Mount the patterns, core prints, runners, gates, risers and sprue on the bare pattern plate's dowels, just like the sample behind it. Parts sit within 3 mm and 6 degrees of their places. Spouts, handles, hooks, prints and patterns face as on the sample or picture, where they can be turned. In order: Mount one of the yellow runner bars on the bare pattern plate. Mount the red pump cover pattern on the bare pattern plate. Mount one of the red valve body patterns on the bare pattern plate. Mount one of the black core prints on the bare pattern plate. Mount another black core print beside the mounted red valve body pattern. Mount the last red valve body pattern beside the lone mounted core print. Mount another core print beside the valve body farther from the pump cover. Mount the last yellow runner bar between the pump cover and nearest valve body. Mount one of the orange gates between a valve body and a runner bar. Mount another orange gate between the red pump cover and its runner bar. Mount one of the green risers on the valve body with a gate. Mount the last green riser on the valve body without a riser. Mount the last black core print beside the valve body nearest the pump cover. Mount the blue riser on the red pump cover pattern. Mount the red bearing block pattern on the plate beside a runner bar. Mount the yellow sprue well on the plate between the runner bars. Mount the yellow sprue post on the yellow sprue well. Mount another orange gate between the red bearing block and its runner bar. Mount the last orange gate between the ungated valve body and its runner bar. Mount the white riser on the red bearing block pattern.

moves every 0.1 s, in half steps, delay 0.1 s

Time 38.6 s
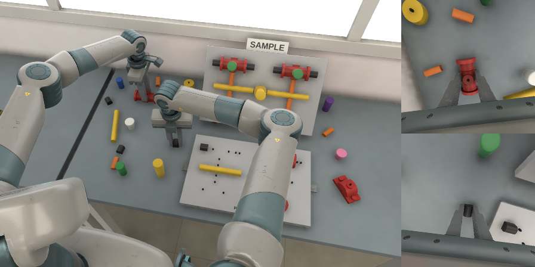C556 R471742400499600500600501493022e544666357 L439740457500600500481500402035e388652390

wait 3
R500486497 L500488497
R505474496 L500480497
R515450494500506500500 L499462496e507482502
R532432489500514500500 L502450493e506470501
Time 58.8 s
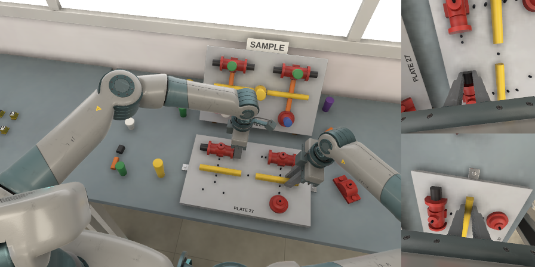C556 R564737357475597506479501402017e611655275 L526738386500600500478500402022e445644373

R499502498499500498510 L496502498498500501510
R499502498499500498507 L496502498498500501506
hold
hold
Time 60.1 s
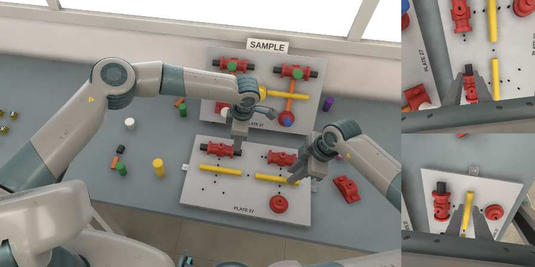C556 R564725357475597507479501402024e611650274 L523722388499600500483500401028e440632376

R456416538498486494500 L409430566500460507500e440454523
R439420558498478491500 L396446568500456507500e434460525
R424430575498474487500e467474632 L391468565499454508500e432470523
R415440584499470486500e454470645 L387482560499452508500e428480524
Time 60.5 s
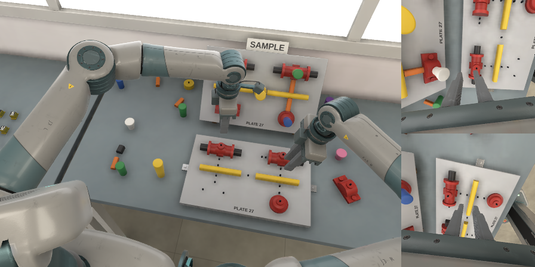C556 R557711364478598504488501401024e608647289 L508711399496600500506500400028e428624380

R409456589498468484500 L381494552499452508500e424486525
R403470591501466484500 L377496543499452508503e418488524
R401482592501466484500 L374498532498452507500e410488523
R401490595502466483507 L373498521496452508500e409488519
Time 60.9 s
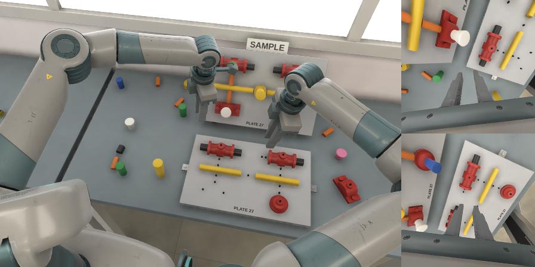C556 R542704380487599500507501400024e598642313 L488710408492600497534500406031e413621384

R402494596502466483500 L373498511496452508500e406488515
R399496596505464484500 L372498499496454508500e403484511
R399498596505464484500 L372498486495454506500e398484507
R399498596506464485500 L372498473495454506500e396480501
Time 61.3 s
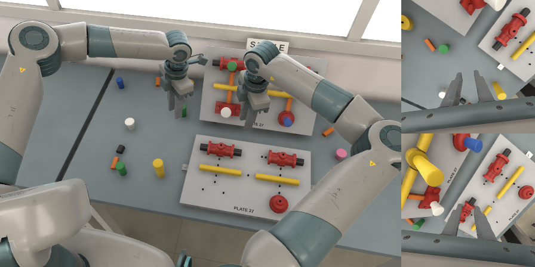C556 R525703396497600499527500404031e581640335 L467710410489599492559500419031e395617386

R401498597506466485500 L376496461495452506500e394478495
R401498597509466486500 L380498450494452505500
R401498597509464486500 L386506441494452505500
R399498599511464484500 L388518434492452506500
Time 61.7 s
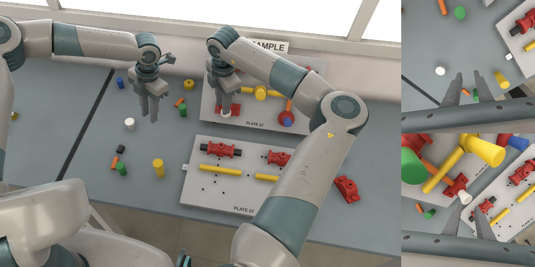C556 R509703413505600502546500411031e561638351 L446710403489599487579500439031e376613384

R399502599512464486500 L396538428492454506500e405506487
R401510597512464486500 L402554426491456504500e410518487
R404526595512466489500 L411570422492458503500e410542490
R409544591512466489500 L419578423492460503500e408564491
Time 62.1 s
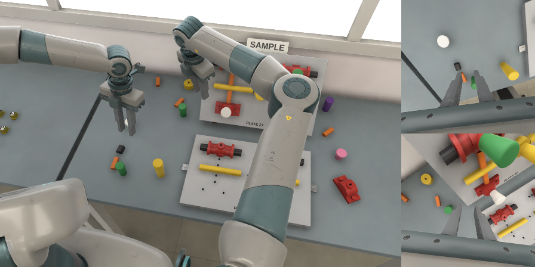C556 R491705430512599509564499423031e538638361 L429717392491598480592500462031e359615382

R415564587513468490500 L434582432494466502500
R423578578513470490500 L450580447496472501500e439570496
R441590562512478493500 L471566464e463566500
R459594546509484496500 L487548480498492501500e481558504
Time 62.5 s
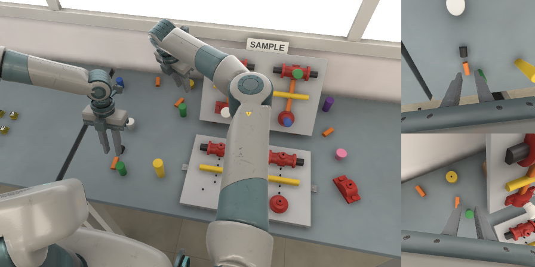C556 R476715444516597517577499436031e518645366 L418731381495597475598500481031e347626381

R479592526506490498500 L497526490
R493586510 L500512497500498500500
R501566502 L500502497
R503548498
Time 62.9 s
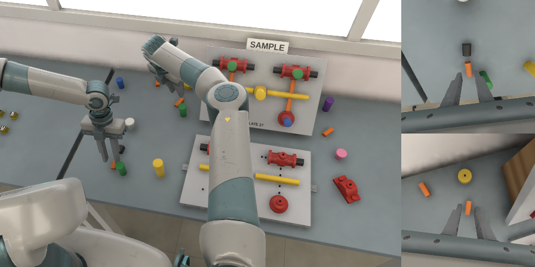C556 R472731449516597520580499440031e511654366 L417736380495597475599500483031e346630381

hold
R502510496
hold
hold
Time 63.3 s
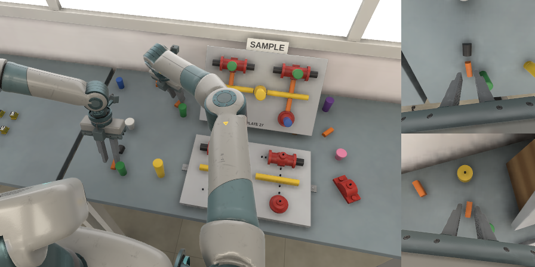C556 R472736449516596521580500440031e511656366 L416736379496597475599500483031e346630381

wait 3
R503498498 L503498498
R506498495 L506498498
hold
hold
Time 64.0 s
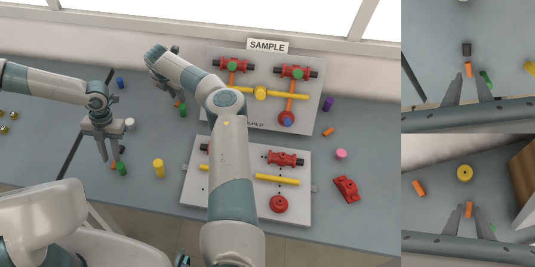C556 R473736449516597521580500440031e512656366 L417736380496597475599500483031e346630381

hold
hold
R503506498 L502506496
R503514498 L505516496500502500500
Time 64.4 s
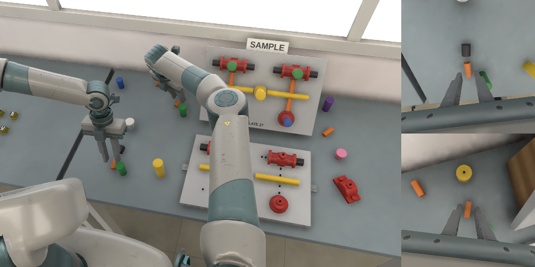C556 R473736449516596521580500440031e512656366 L417736380496597475599500483031e346631381

R503522498 L505524496
R503524498 L503526498
R502522496 L502522499
R502516496501498502500 L500518497
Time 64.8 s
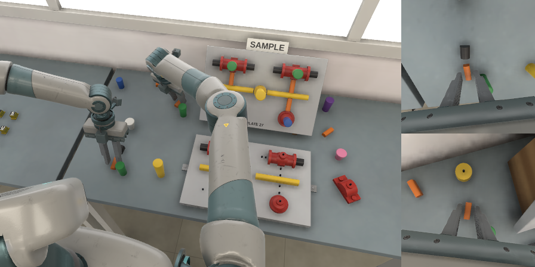C556 R473740449516597521580500440031e511659366 L417740379495597474598500482031e348633382

L500510497
R502502496
R502500496500500500500
R502498496500500500469 L502498499500500500469
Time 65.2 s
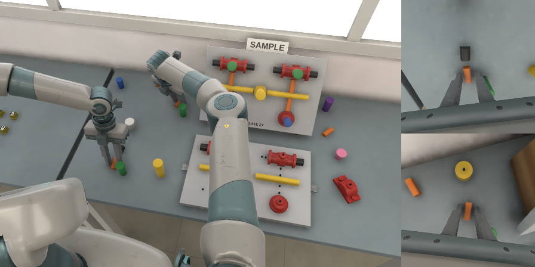C556 R473742449515597521581500441031e512659366 L417742379495597475598500482031e348634382

hold
hold
hold
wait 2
R500486497 L500494497
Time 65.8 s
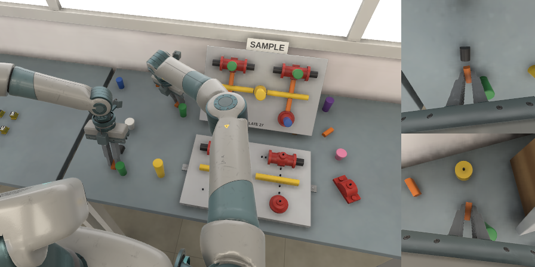C556 R473742449515597521581500441015e512659366 L417742379496597474598500482016e348635382

R500472497 L500488497
R500448497 L500480497
R502430496 L500472497
R502418496 L502464496
